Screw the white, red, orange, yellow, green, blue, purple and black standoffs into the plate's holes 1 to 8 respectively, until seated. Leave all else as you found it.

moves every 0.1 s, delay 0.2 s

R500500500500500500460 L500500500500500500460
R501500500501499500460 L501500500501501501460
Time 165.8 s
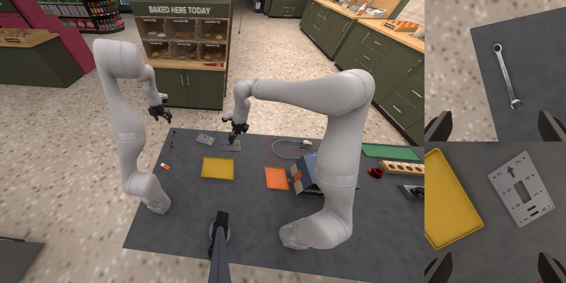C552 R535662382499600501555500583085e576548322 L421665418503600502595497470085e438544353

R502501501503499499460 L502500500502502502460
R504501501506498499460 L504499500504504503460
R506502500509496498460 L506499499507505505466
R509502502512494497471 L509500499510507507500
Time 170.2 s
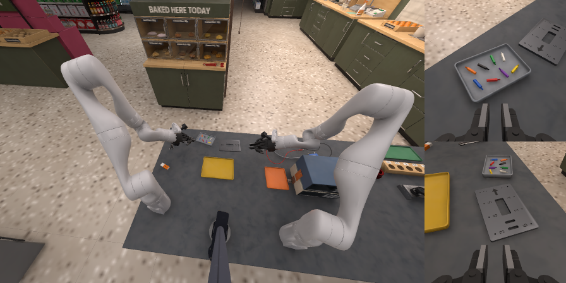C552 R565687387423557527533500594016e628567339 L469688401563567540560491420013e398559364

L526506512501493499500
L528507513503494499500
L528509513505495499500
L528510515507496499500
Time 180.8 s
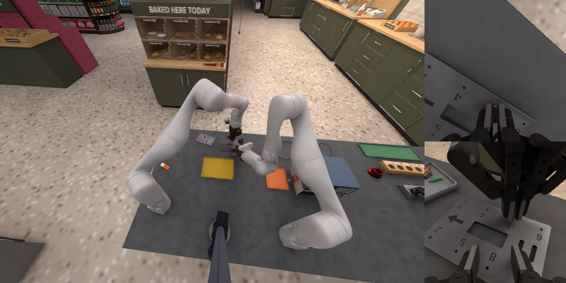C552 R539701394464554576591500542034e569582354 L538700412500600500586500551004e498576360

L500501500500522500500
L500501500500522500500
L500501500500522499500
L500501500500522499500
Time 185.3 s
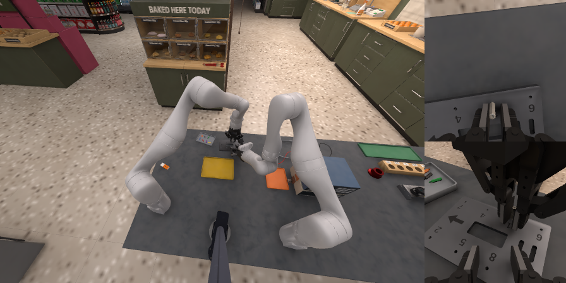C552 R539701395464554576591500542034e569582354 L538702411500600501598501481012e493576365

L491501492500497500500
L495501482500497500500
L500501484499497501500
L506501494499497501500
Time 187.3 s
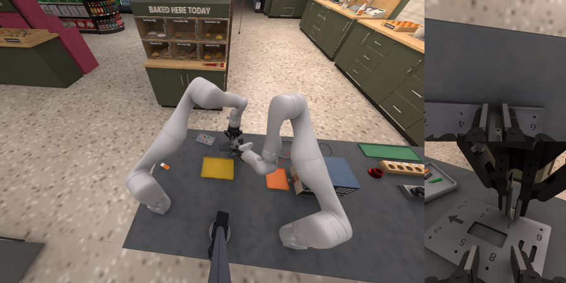C552 R539701395464554576591500542034e569582354 L537701413500600501600500504012e494576365

L507500510500497500500
L502500518500497501500
L495500515500497500500
L491500504500497499500
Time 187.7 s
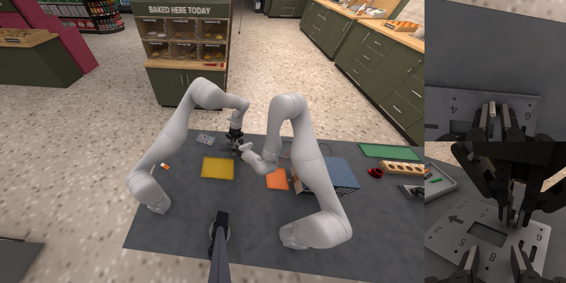C552 R539701395464554576591500542034e569582354 L539701411500600500600500508011e495576363

L494501490500497499500
L500501481500497500500
L505501484500498501500
L507501497500498501500
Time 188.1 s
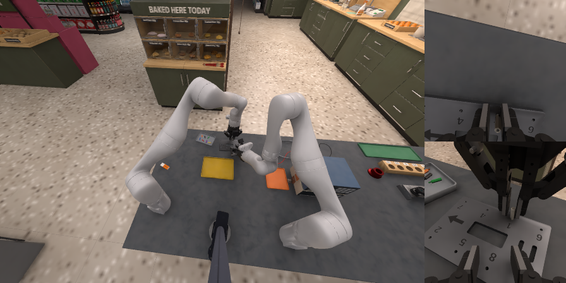C552 R539701395464554576591500542034e569582354 L537701413501600500599499513012e494576364

L504500510500497500500
L497500516500497500500
L497499514
R502513496 L499500504
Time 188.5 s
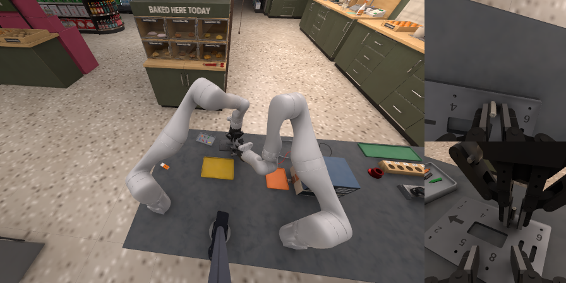C552 R539701395464554576591500542034e569582354 L539702411500600500599500517011e496576363

hold
hold
L496501501500499500500
L493501499500498500500
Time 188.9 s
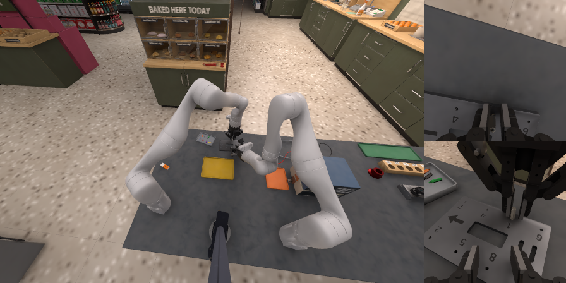C552 R539701395464554576591500542034e569582354 L538701414500600500598500518011e495578364

L496500490500497500500
L502500482
L507501485499498501500
L509501497499497501500
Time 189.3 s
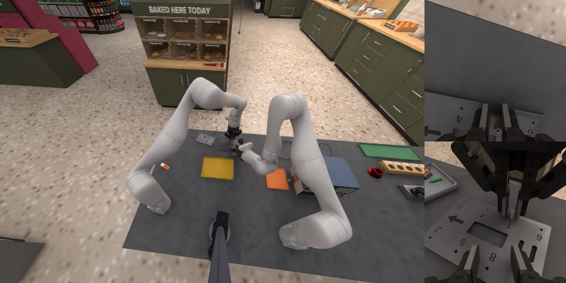C552 R539701395464554576591500542034e569582354 L537701413501600501598499521012e495576363

L505500512500498500500
L497500519500498500500
L493500515501497499500
L492500502501498499500
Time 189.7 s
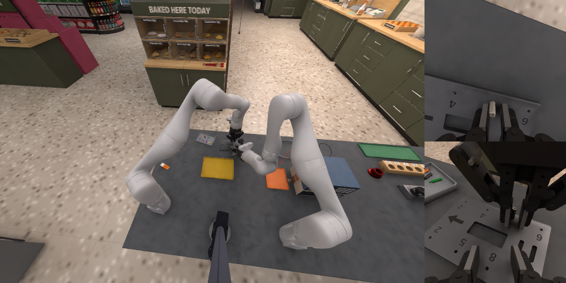C552 R539701395464554576591500542034e569582354 L539702411499600500597501524012e497577362

L497501487500498500500
L503500482500498500500
L507500485500498500500
L509500497500498501500
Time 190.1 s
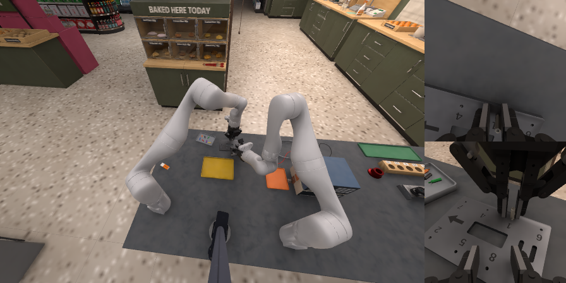C552 R539701395464554576591500542034e569582354 L537702413500600500596499528012e496576363

L504500511500498501500
L496501518499498500500
L492500514500497499500
L491499502
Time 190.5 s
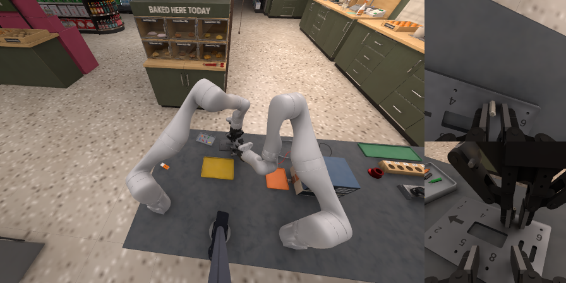C552 R539701395464554576591500542034e569582354 L539702411499600500595500531012e498577361

L497500487500498500500
L504500482500497500500
L509501486
L508501499500498501500
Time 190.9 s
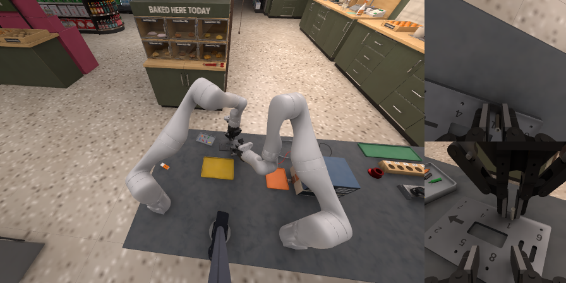C552 R539701395464554576591500542034e569582354 L537701413501600501594499535012e496576362

L502500513500497500500
L495500518
L491500514500498500500
L492500500500498500500
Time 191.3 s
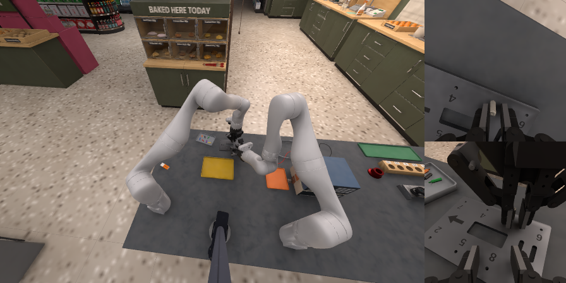C552 R539701395464554576591500542034e569582354 L539702411500600500592500538012e498577361

L498500488500497500500
L505500483
L509501486500498500500
L509501498500498500500
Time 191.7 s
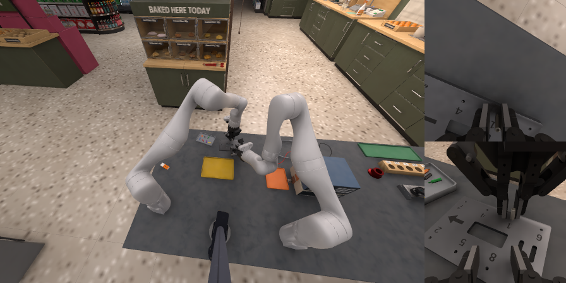C552 R539701395464554576591500542034e569582354 L537701412500600501591499542012e497576361

L502500513500497500500
L493500518
L490499513500498500500
L491499501500497500500
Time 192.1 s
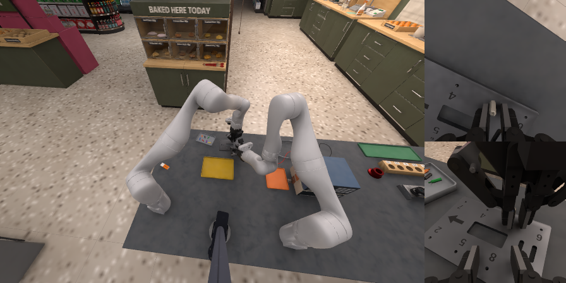C552 R539701395464554576591500542034e569582354 L539702411500600500589500545012e499577361

L499501487
L506500483500498500500
L510501487499498500500
L509501498499498501500
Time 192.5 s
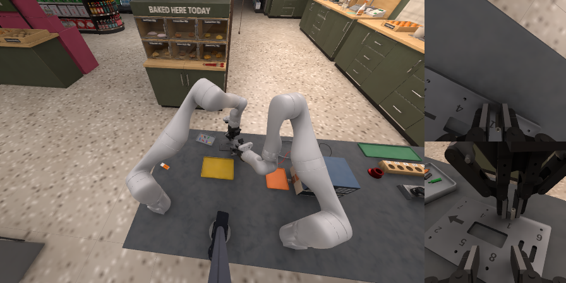C552 R539701395464554576591500542034e569582354 L537701413500600501588499548012e497576361

L501501512500497501500
L493500517500498500500
L488500513500498499500
L490499501500498499500
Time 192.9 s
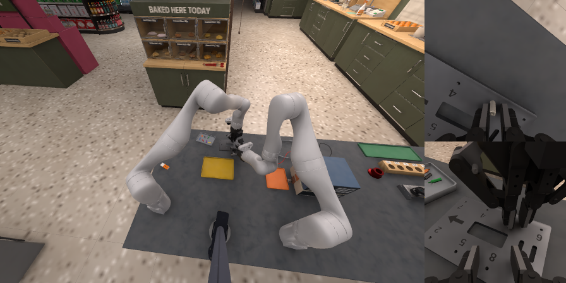C552 R539701395464554576591500542034e569582354 L539702411499600500586500551012e500578360

L501500487500498500500
L509500482500497500500
L511501487
L508501500499498501500
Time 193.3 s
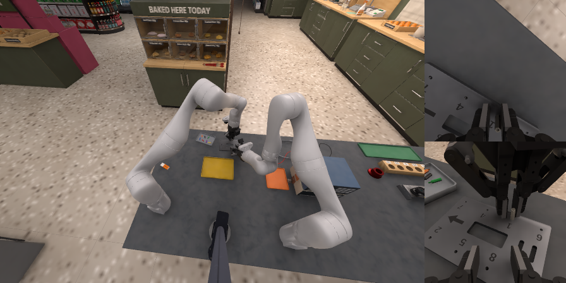C552 R539701395464554576591500542034e569582354 L536701413501600501584499554011e498576361

L500501513500497501500
L491500517500498500500
L488499512500498499500
L491499500500497500500
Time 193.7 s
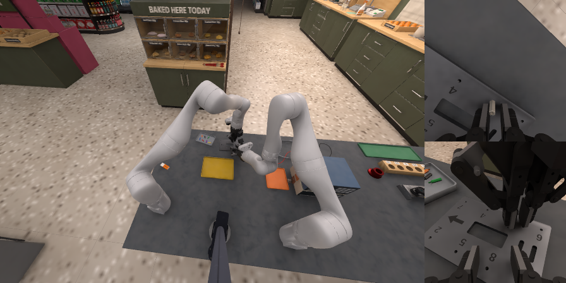C552 R539701395464554576591500542034e569582354 L540702411500600500582500557012e500578360

L501500486500498500500
L509500483500498500500
L511501489
L509502500500498501500
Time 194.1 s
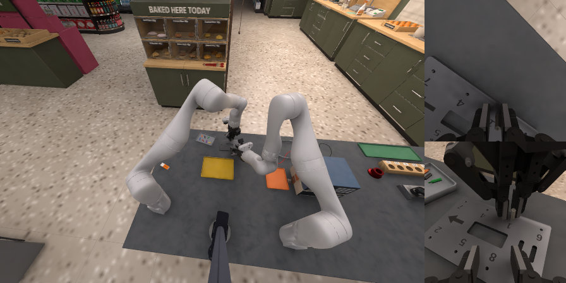C552 R539701395464554576591500542034e569582354 L537701413500600501580499560012e498576360

L499502512500497500500
L490499516
L486499512500497500500
L491500499500497500500
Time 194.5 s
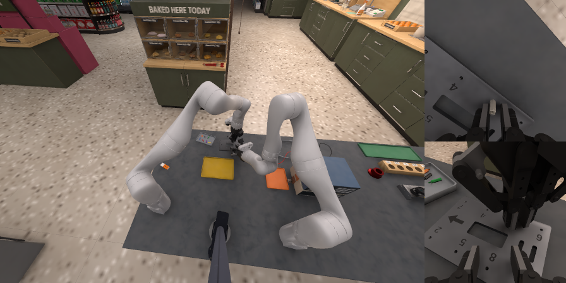C552 R539701395464554576591500542034e569582354 L540702411500600500578500563011e501578359

L502501489500498500500
L511500486500498500500
L510501488
hold
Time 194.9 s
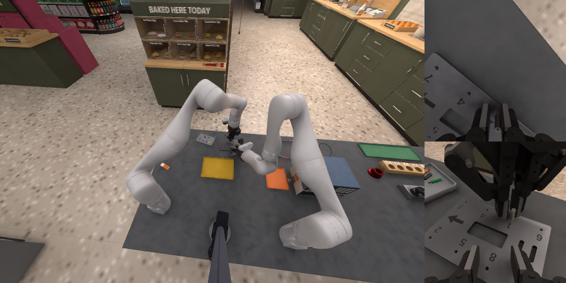C552 R539701395464554576591500542034e569582354 L536702413500600501575500566011e499577360

hold
hold
L499500501500494500500
L499499503500487500500
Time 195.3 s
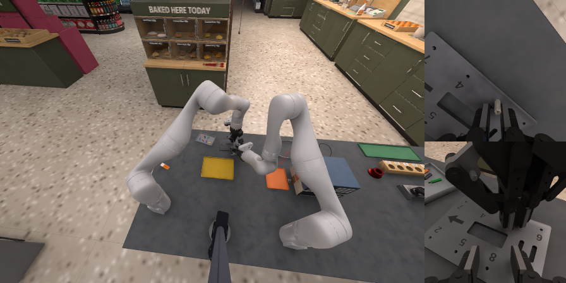C552 R539701395464554576591500542034e569582354 L539702410500600500575500566011e501577358

L498499503500484500500
L498499504500482500500e500501501
L499499503500483500500e500501501
L498499504500486500500e501501500
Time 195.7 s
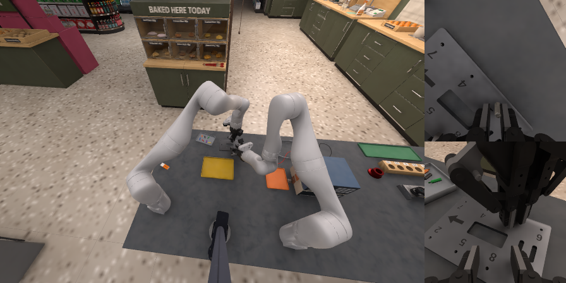C552 R539701395464554576591500542034e569582354 L539701411500600501563500578011e502577357

L500500501500492500500e502501499
Le501500499
hold
L500500501500501500489
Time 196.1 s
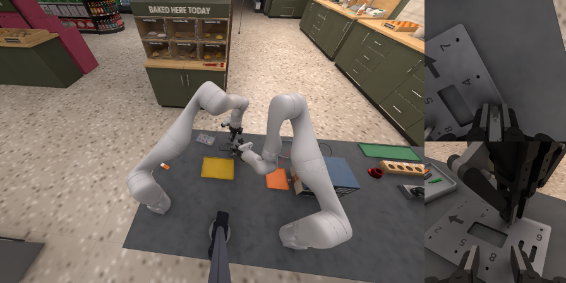C552 R539701395464554576591500542034e569582354 L538701412500600501546500589011e502577357

hold
L500500500
hold
hold
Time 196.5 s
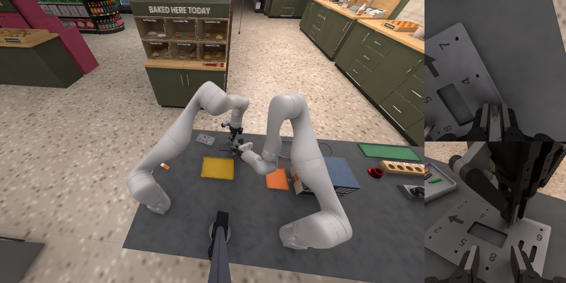C552 R539701395464554576591500542034e569582354 L538701412500600501546500589006e502578358

hold
L500500500500507500500
L500500500500515500500
L500500500499517500500
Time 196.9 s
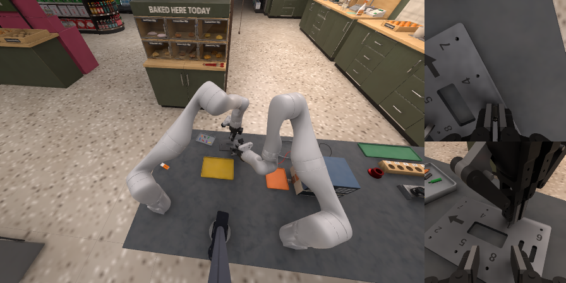C552 R539701395464554576591500542034e569582354 L538701412500600501548500588004e502577357

L500500500499517500500
L500500500500518500500
L500500500501517499500
L500500500500510499500
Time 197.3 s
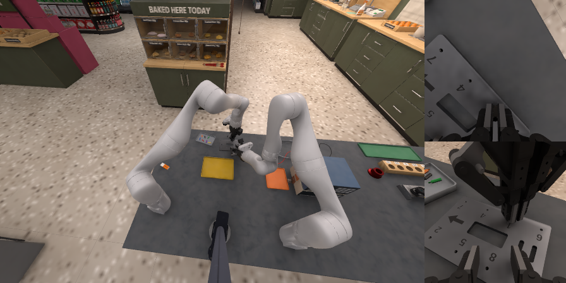C552 R539701395464554576591500542034e569582354 L538701412500600500569500573005e500577360

L500500500500503500500
hold
hold
L500500500500500500510
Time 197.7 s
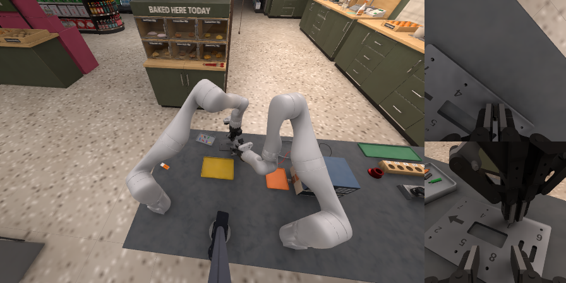C552 R539701395464554576591500542034e569582354 L538701412500600500577500564005e498577360

L500500500500500500508
hold
hold
R502512496 L499498500
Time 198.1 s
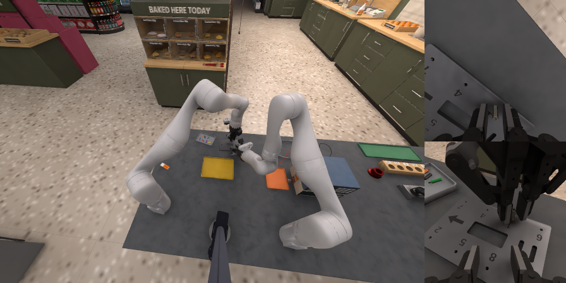C552 R539701395464554576591500542034e569582354 L538701412500600501577500564016e499577360

R501510496 L499494500
R501504497 L495487501501499501500
R501496498 L487480502503496502500
R502487499498499499500 L475476503507493505500
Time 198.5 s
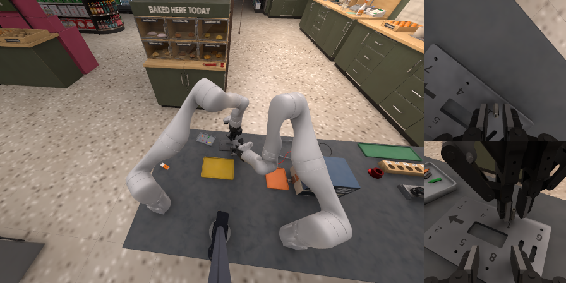C552 R539701395465555576591500542034e569582353 L538699412500600501577500564015e498576360

R503478501500496499500 L462474504511490509500
R506480501500493498482 L452479503515488512500
R509487499500491498500 L445485503518488516500
R511490499500489498500 L443495500519492520500
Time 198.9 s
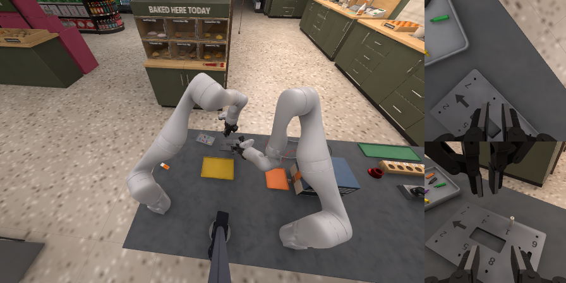C552 R540695395463556574589499546034e573574349 L524688414489599513569498573014e497567351

R512492499500488498500 L444506498519497522500
R512493499500488499500 L448516496518503522500
R512495498500488499500 L454522495516509521500
R513495498500489500500 L465521496513511518500
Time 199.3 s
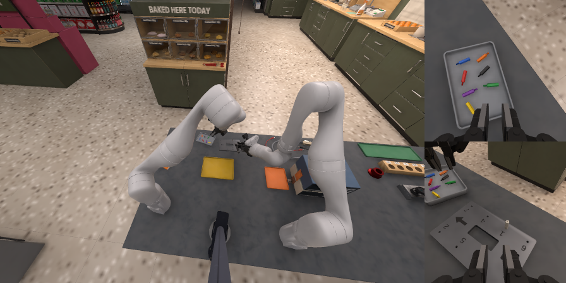C552 R545691394453558567580496560016e586567346 L499688413461585536563496578014e508567332

R512495499500490500500 L476516496509509513500
R511495499499490500500 L487509497505506507500
R511496498498490501500
R512497499499490501500e526498494 L499501500
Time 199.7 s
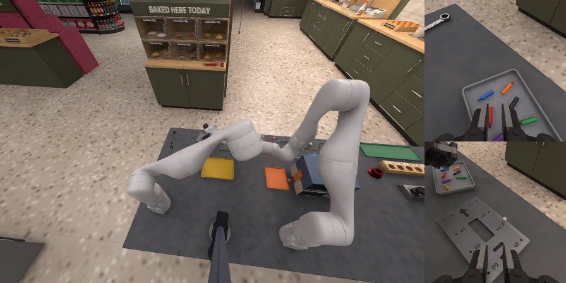C552 R550689393444558559570495572016e600565344 L486696411450567554573499568014e524583315

R510497499499490501500e523500495 L501500500500500501500
R510497499499491501500
R511498499499491501500 L500501500
R510499498499491501500
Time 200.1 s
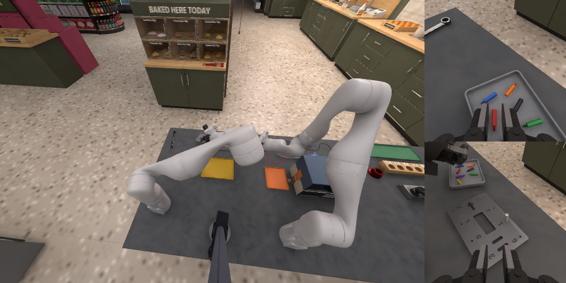C552 R555688393435558549559497581016e612563342 L485696411449566556574500567014e526586313

R511500498499490501500
R510499499499490502500
R510500499499490502500
R509500498499490501500
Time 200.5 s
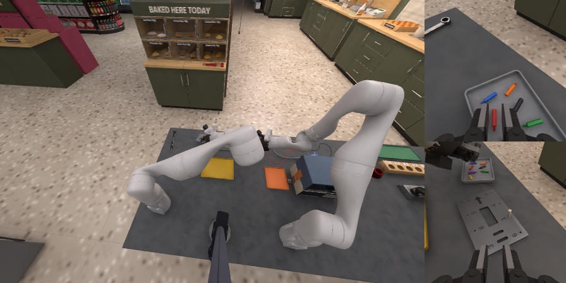C552 R560687392428558539547498588016e620564340 L485696411449566556574500567014e526586313

R507500499500493501500
R504500499500496501500
hold
hold
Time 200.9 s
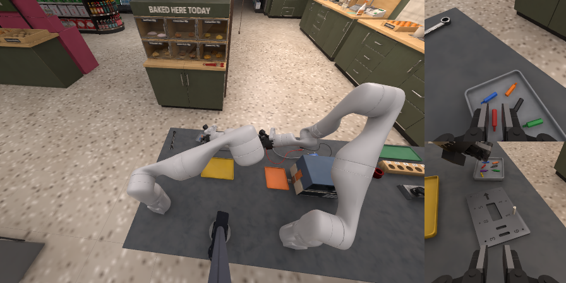C552 R563687391423557530536499593016e624567341 L485696411449566556574500567014e526586313

hold
L500500500500500500496
hold
L500502500
L499506500
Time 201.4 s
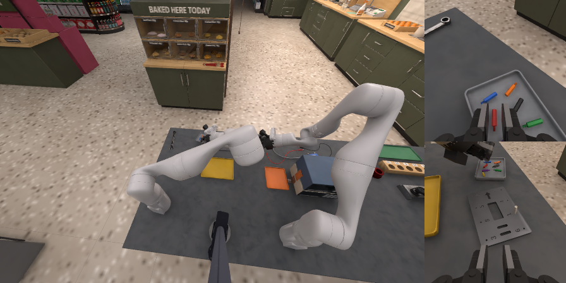C552 R564687391423557529535500594016e624567342 L485696411449566556574500567013e526586313

L499509500
L498510500
L499508500
L500506500
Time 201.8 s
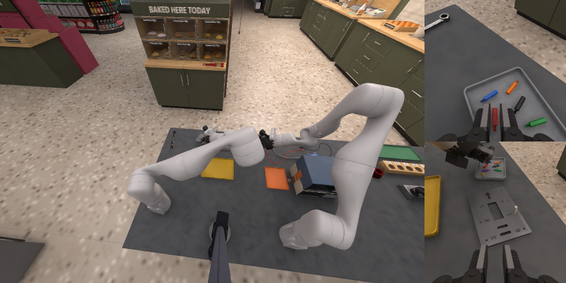C552 R563687391423557529535500594016e624567342 L485699411449566556574500567010e527588313

L501504500
L500502500
hold
L500500500500500500490
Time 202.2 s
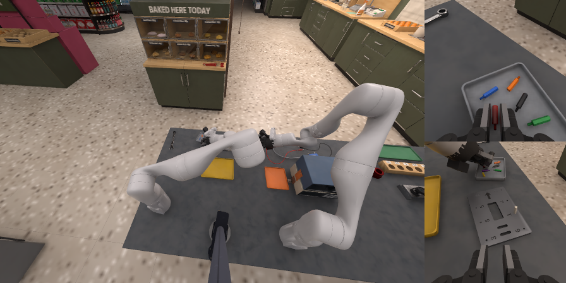C552 R563687391423557529535500594016e624567342 L485702411449566556574500567010e529591314

hold
hold
hold
hold
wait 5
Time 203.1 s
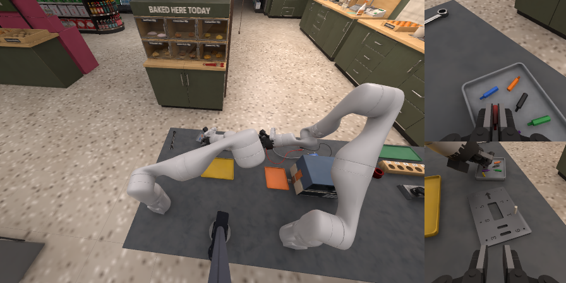C552 R563687391423557529535500594016e624567342 L485702411449566556574500567005e529591314

L500497500500500500509
L500493500
L501488499498502499500
L502485498495506498500
L504486498490512495500
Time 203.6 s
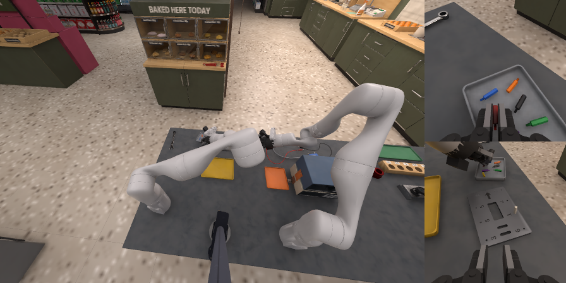C552 R563687391423557529535500594016e624567342 L485699411450567555575500566006e527587313

L506488496486518493500
L507490494485522492500
L509491493486524492500
L509491494488525492500
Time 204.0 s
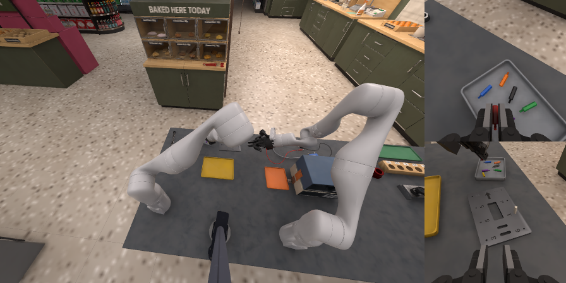C552 R563687391423557529535500594016e624567342 L487694410467578553587504549006e516572319

L509491495490525491500
L508492495493525492500
L509491495496525493500
L510491494498526493500
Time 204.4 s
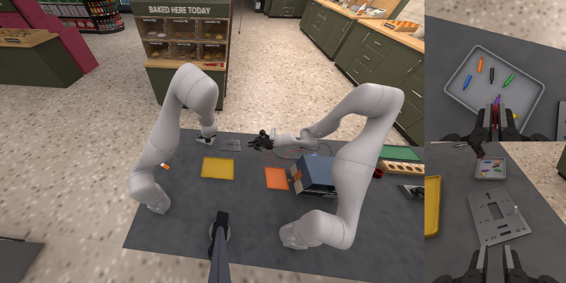C552 R563687391423557529535500594016e624567342 L491690407495589546599498513006e491552331

L511491495500528493500
L511492495502530493500
L512492495504531494500e466497519
L513493494506531493500e478501516
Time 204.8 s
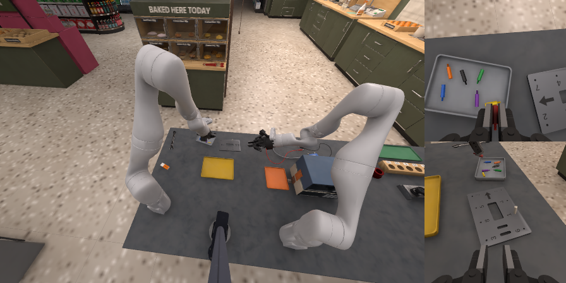C552 R563687391423557529535500594016e624567342 L496686405522588542595490472006e469544340

L515493493508532493500e482504519
R498498501499499501500 L515494494509530492500e485507522
R494494501499499502500 L515495496508528491500e487511527
R487490502499499503500 L515496497508528490500e484515533
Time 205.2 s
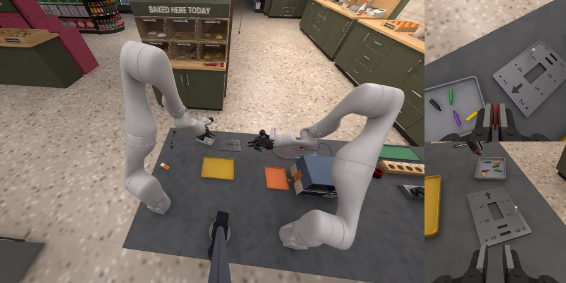C552 R563687391423557529535500594016e624567342 L502682403548581535571488431006e458544347

R476484504500497503500 L516496497508528488500e480520539
R468481506501495504500 L516496497507527485500e476526545
R461483508504492504500 L516496497506526482500e474533549
R459489508505491505500 L516496498506525480500e476540550
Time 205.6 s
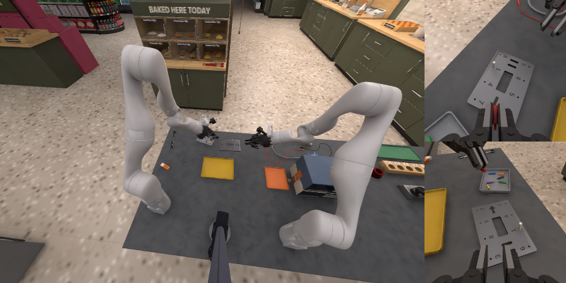C552 R555681393419553525531502595016e621566342 L510679400571568519534491406006e451549359

R458494507504490507500 L515497498506522479500
R463499508502491508500 L513498498505518480500
R472500506501493508500 L510499499503513485500
R483501503500496506500 L506500500501508490500
